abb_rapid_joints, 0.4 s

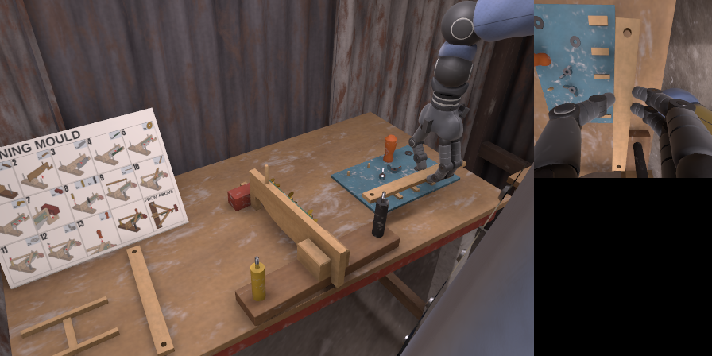R joints 98 77 -119 107 -69 -4 -53, 591 -604 933, 1 1 -100, -99 14 -1, 26, tips 0 -24 176, 15 24 177, -15 24 178. Torso joints 838. Base. Camera 58 247 1593, 67 -45 -59, -58 -82 -3
MoveAbsJ [98.3,77.2,-119.0,107.1,-68.8,-4.4,-53.4], vmax, fine, tool0;
g_MoveTo 25.6;
Set_thumb [0.0,-24.2,175.8];
Set_index [15.2,23.8,177.2];
Set_middle [-15.2,24.0,177.6];
Set_torso [837.9];
Set_base [0.0,0.0,0.0];

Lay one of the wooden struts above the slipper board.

MoveAbsJ [101.0,68.0,-117.3,109.7,-72.2,-1.6,-45.9], vmax, fine, tool0;
g_MoveTo 10.6;
Set_thumb [0.0,0.3,165.2];
Set_index [15.2,5.0,170.4];
Set_middle [-15.2,4.2,170.7];
Set_torso [834.0];
